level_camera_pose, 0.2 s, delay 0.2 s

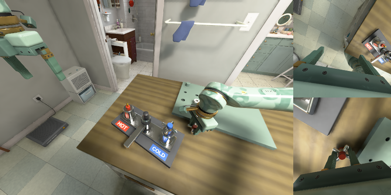R 222 423 236, 0 100 0, -17 0 99, 34. L -339 168 284, 0 100 0, 100 0 -8, 110. Base. Camera 440, 0 69 73, 100 0 0
R556606309500600500483500599034 L415542321500600500600500492110 B500500500

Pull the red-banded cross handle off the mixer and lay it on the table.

R556606309500600500483500599050
